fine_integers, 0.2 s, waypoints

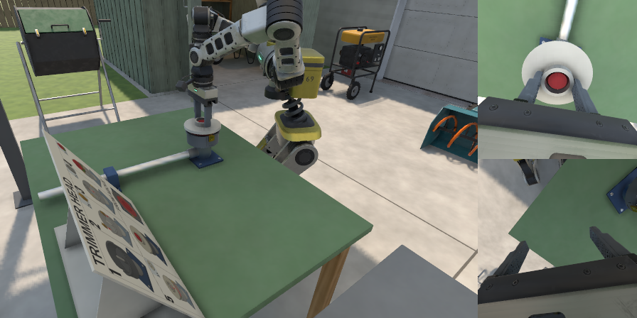R 341 14 229, 0 0 -100, 0 100 0, 110. L 330 274 147, 0 0 -100, 53 -84 0, 53. Base. Camera 295 1185 553, -9 -85 -52, -100 7 6
34141,1368,22901,6,-31416,-3,11000,33012,27409,14698,-30130,-8735,-36,5288,0,0,0

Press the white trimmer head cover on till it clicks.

34071,1458,22892,7,-31415,-2,11000,33010,27410,13298,-30179,-8732,-73,4284,0,0,-4
